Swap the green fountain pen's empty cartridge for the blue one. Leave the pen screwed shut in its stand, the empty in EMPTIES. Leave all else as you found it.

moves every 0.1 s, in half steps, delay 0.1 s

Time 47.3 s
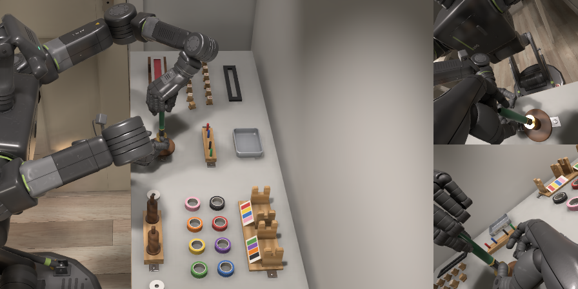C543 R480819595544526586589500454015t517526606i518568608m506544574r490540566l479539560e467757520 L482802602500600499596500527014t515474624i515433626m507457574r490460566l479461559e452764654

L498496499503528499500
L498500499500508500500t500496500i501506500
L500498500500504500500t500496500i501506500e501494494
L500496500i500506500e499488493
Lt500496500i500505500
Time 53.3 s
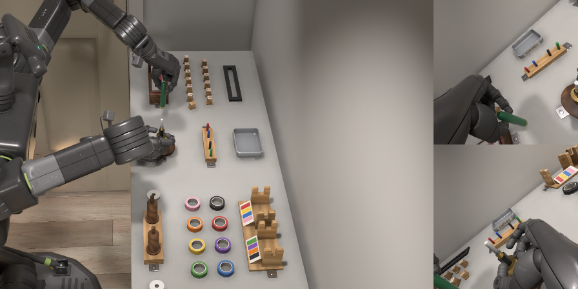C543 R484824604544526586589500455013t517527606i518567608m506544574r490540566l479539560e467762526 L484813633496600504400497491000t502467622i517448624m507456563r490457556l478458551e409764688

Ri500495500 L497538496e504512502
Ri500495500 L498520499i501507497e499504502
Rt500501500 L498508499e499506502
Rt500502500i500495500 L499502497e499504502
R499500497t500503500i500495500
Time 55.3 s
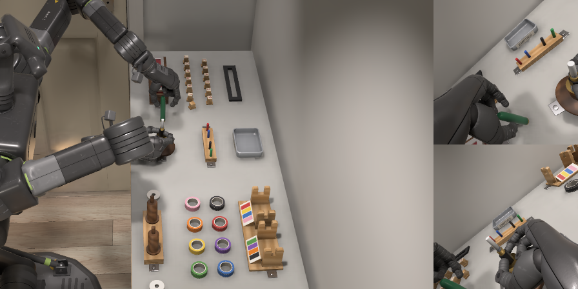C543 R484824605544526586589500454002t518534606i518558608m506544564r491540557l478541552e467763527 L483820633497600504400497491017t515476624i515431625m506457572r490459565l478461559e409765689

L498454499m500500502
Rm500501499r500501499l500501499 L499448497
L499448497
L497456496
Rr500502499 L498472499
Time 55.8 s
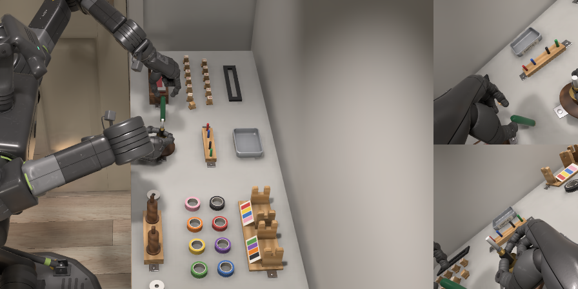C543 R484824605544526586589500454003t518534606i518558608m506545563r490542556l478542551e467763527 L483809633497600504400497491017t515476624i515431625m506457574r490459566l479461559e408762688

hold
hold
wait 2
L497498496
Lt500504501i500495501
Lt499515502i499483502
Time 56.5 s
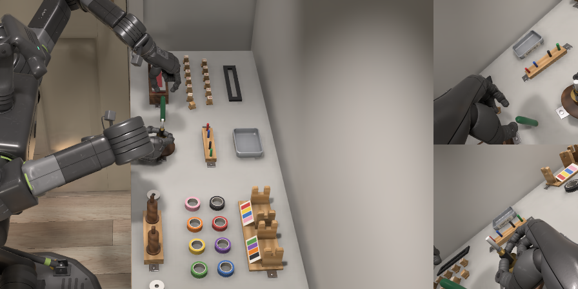C543 R484824605544526586589500454003t518534606i518558608m506545562r490543555l478542551e467763527 L483807633497600504400497491017t515476624i515431625m506457574r490459566l479461559e408761688

Lt500527501i500471500
Lt500531498i500470497
Lt501524497i501480496
hold
Lt500505499
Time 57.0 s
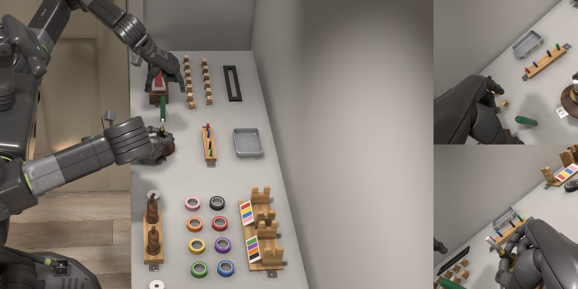C543 R484824605544526586589500454003t518534606i518558608m506545562r490543555l478542551e467763527 L483807633497600504400497491069t515510624i515396624m506457574r490459566l479461559e408761688

Li500499500
hold
Rt499508496
hold
hold
hold
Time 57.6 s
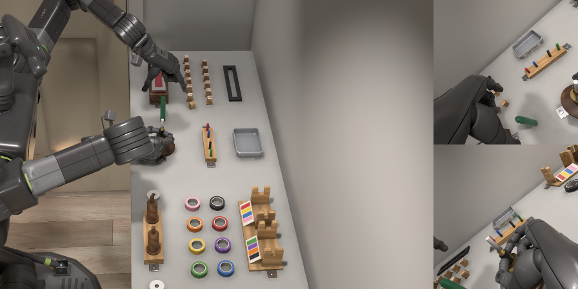C543 R484824605544526586589500454003t518534606i518558608m506545562r490543555l478542551e467763527 L483807633497600504400497491072t515512623i515394624m506457574r490459566l479461559e408761688

L500496487t500495502i500511502
L499494475t500489501i500517499e511482492
R499500497 L498492466499500497500t500488501i500516496e512478488
L497490463t500488501i500512490
L497492459499500497500t500492500i501511484
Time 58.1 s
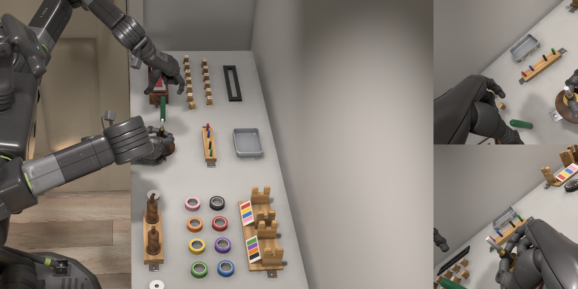C543 R484824605544526586589500454003t518534606i518558608m506545562r490543555l478542551e467763527 L483806627498600504400498491051t515501625i515414620m506457574r490459566l479461559e411757685

L499490455500500496500t500496499i501511487
L498490453498500495500t500500497i501511492
L497490450498500495500t500496494i501510498
L497490450498500495500t500490487i501511500
Rt499508497i502490494 L497492450498500495500t501488483i501505500
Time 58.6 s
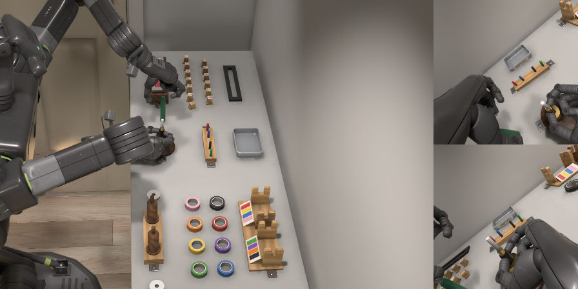C543 R484824605544526586589500454003t518534606i518558608m506545562r490543555l478542551e467763527 L483804615502600502400502491032t516491620i517431607m506457574r490459566l479461559e418752680

L498494453t501490487i501504500e524474473
L497498454497502496500t501491493i500502500
L499504460498500495500t501491498
L497514468t501492500i499500500
L499520479499500497500t500499499i501503499m500500499r500500499
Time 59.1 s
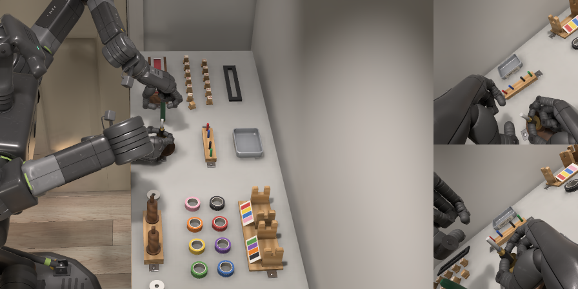C543 R484824605544526586589500454003t518534606i518558608m506545562r490543555l478542551e467763527 L483805604506600501401506491015t517476607i517435608m506457574r490459566l479461559e424747674

L497522488t500501500i500501500m500499500r500501500
L498522495t500497499i500500501
L499520497t500496500i499499500m500500501
L498512499501500498500t501495500i500499500
Lt500499499i500503498m500501500r500499500
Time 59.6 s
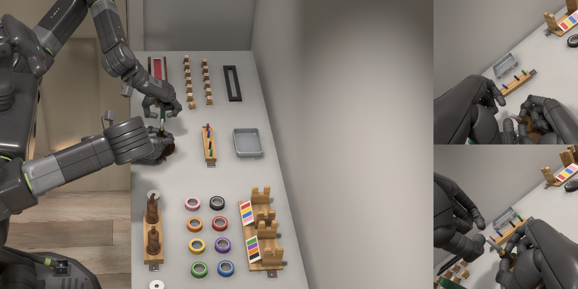C543 R484824605544526586589500454003t518534606i518558608m506545562r490543555l478542551e467763527 L483810603507600501401507491012t517472606i518435608m506456574r490460566l479461559e427749673

Lt500496498i501506497m500500497r500499498l500499498
Lt500499500i500501500m500500499r500499500l500499500
Li499498501m500500501l500500501
Li499496502m500500502r500500501
hold
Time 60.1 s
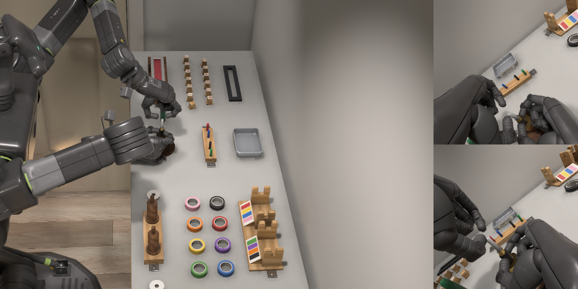C543 R484824605544526586589500454003t518534606i518558608m506545562r490543555l478542551e467763527 L483811603507600501401507491009t517471606i518436607m506457574r490459566l479461560e427750673

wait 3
L500496500
hold
L499498497
hold
L499504497
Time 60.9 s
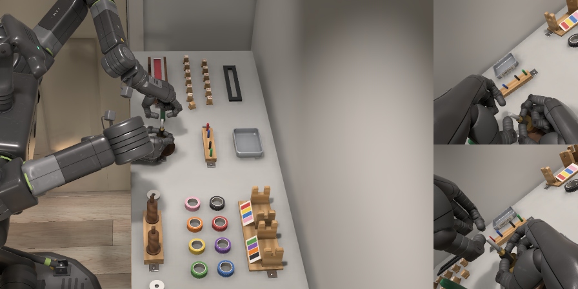C543 R484824605544526586589500454003t518534606i518558608m506545562r490543555l478542551e467763527 L483810603507600501401507491010t517471606i517435608m506457574r490459566l479461560e427750673

L501514498
L501522498
L499524497
L499522497e504502500
L499514497e503500499
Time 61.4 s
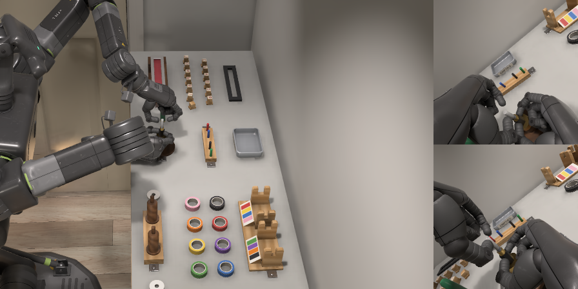C543 R484824605544526586589500454003t518534606i518558608m506545562r490543555l478542551e467763527 L484815603507600501401507491010t517471606i517435608m506457574r490459566l479461560e429751673

L499506497
hold
hold
Lt500497500i500503500
Lt500495500i501505500
hold
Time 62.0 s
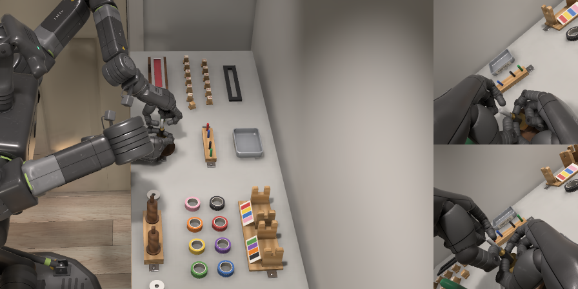C543 R484824605544526586589500454003t518534606i518558608m506545562r490543555l478542551e467763527 L484817603507600501401507491008t517470606i518436608m506457574r490459566l479461560e429752673

Rt499507497i502490493 Li501505500
Li500505500
Lt500499500i500505500
Lt500498500i500505500
Lt500503500i501505500
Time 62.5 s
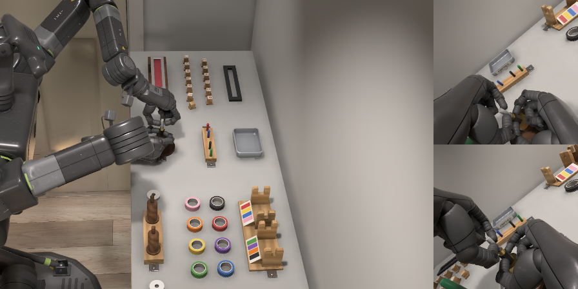C543 R484824605544526586589500454003t518534606i518558608m506545562r490543555l478542551e467763527 L484817603507600501401507491000t517466606i518444608m506457574r490459566l479461560e429752673

Lt500501500i500501500
Lt500498498i500502498m500500499r500500499l500500499
Li500502498m500500497r500500497l501500497
Lt500497499
Lm500500497r500500497
